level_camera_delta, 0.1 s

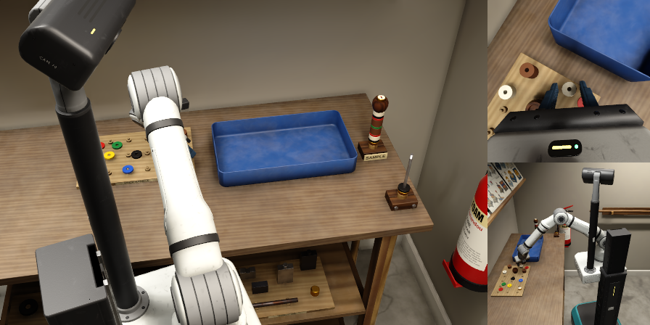R -191 1091 1251, 37 87 32, 66 0 -75, 42. Base. Camera 1138, -1 68 74, 100 2 0

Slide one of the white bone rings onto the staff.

R500513499500497500500 B500500500
